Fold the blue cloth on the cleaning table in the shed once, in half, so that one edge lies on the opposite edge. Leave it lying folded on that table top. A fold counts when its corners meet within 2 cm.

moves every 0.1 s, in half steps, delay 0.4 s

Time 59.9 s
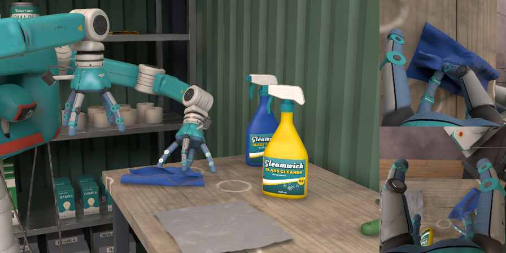C512 R447552499499600500538500592126t500427623i572500623m500572623r428500623e404507441 L498591550483578440477437426000t500507624i578500621m500495624r424500622e466541642

Lt500503500m500495501
Li503500497m500499500
Lt500499500
hold
Li503500497
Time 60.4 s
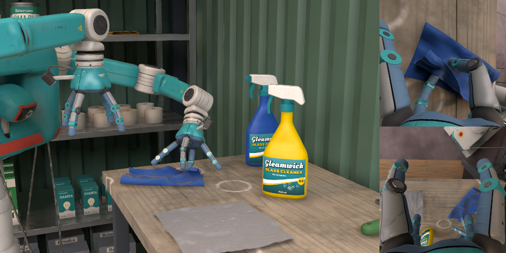C512 R447552499499600500538500592126t500427623i572500623m500572623r428500623e404507441 L498591550483578440477437425028t500521623i593500611m500480623r406500610e466541642

Li503500497
L501498506
L503496517504500499500
L505488526513500497500
L506476528522500494500
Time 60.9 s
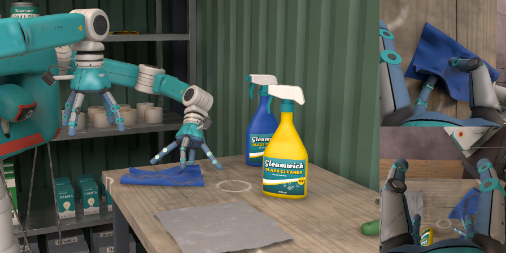C512 R447552499499600500538500592126t500427623i572500623m500572623r428500623e404507441 L498591550483578440477437425028t500521623i594500611m500479623r404500609e466541642

L505464524528500492500
L503456515531500490500
L500454502531500490500
L497456487532500493500
L491460467530500492500
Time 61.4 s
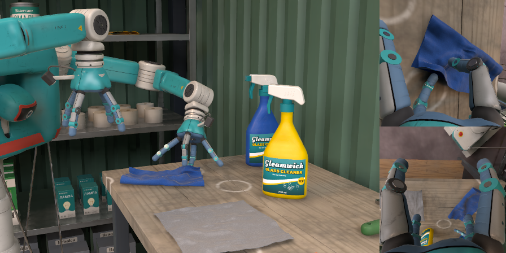C512 R447552499499600500538500592126t500427623i572500623m500572623r428500623e404507441 L499589555485583447476445420028t500521623i594500611m500479623r404500608e467537643

L484464450531500490500
L480468439528500492500
L480470430526500491500
L480476432522500492500
L482482441515500495500
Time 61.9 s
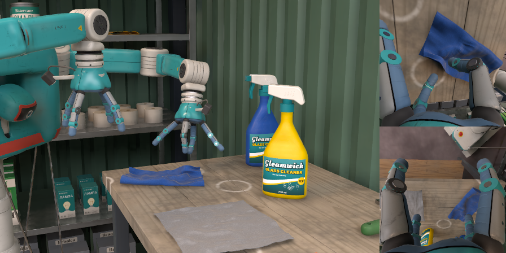C512 R447552499499600500538500592126t500427623i572500623m500572623r428500623e404507441 L499579554492596473472472408028t500521623i594500611m500479623r404500608e471525633

L485488454511500496500
L489490465509500498500
L492492478
L494496491502502498500
hold
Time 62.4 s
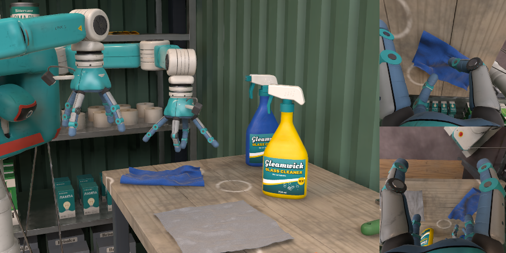C512 R447552499499600500538500592126t500427623i572500623m500572623r428500623e404507441 L494572537499600496472495404028t500521623i594500611m500479623r404500608e473519608

L498496502
hold
L489500506498498500500
L470506516498494500500
L449512528500488500500
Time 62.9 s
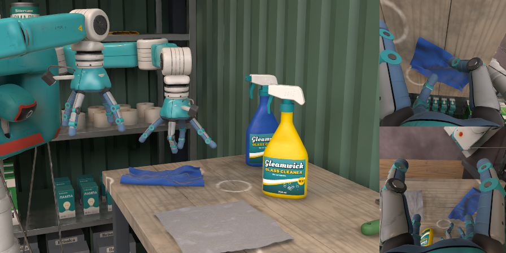C512 R447552499499600500538500592126t500427623i572500623m500572623r428500623e404507441 L493571532500600500471501404028t500521623i594500611m500479623r404500608e473518601

L433518537500486500500e504498548
L423526543500484500500e504506550
L421528542500484502500e501510541
L419532542500484502500e500512539
L420530538500484500500e499516533
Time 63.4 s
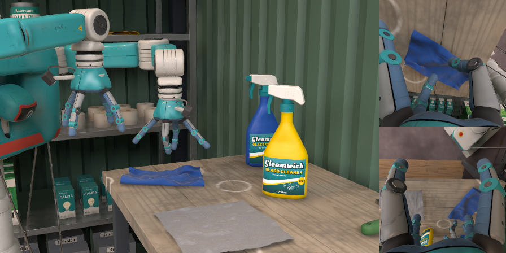C512 R447552499499600500538500592126t500427623i572500623m500572623r428500623e404507441 L487573535500600500475500403028t500521623i594500611m500479623r404500608e473518606

L429538536502486500500e499526522
L453540529500490500500e499522516
L473542523500494502500e497524512
L488536516
L499526514500500500500
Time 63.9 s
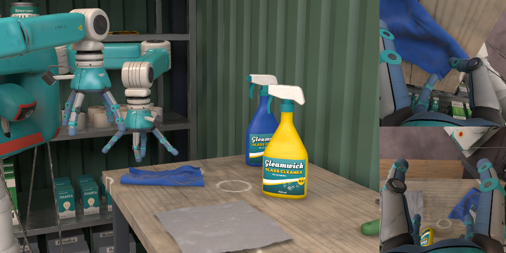C512 R446552499499600500538500592126t500427623i572500623m500572623r428500623e404507441 L465582546500600500490500401028t500521623i594500611m500479623r404500608e474521617

L501512516
L501504516
L498506518
L499508516
L500508510
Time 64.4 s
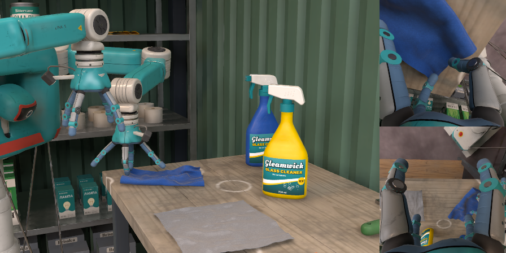C512 R447552499499600500538500592126t500427623i572500623m500572623r428500623e404507441 L459593552500600500495500400028t500521623i594500611m500479623r404500608e473526621

L499506506
hold
hold
Lt500496500i503500498m500504500
Lt500495500
